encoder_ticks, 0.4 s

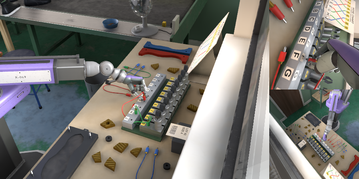R joints -33 84 104 -27 -32 -31, 708 348 77, 65 -38 -66, 46 89 -5, 0, tips 19 42 122, 15 66 123, 7 33 72, -8 29 65, -17 31 58. Torso joints 590. Base. Camera 1142 -647 962, -34 71 -61, 92 40 -4
1668,3002,104,1738,1684,1692,0,19,42,122,15,66,123,7,33,72,-8,29,65,-17,31,58,590,0,0,2048

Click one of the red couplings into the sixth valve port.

1669,3000,104,1737,1686,1694,0,19,51,118,16,60,122,7,33,72,-9,30,64,-16,31,58,590,0,0,2048
